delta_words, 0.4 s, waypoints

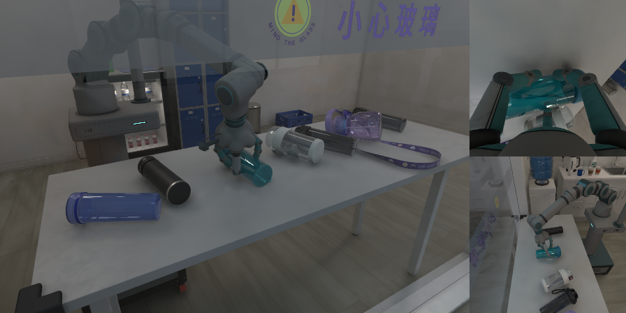R -6 390 829, -1 92 40, -6 -40 92, 66, tips 0 -24 177, 20 11 179, -70 40 181. Camera 434, -1 40 92, 100 2 0

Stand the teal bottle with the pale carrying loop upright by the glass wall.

R left 1 away 4 tipaway 0 open 1t500504501i499500500m495503500
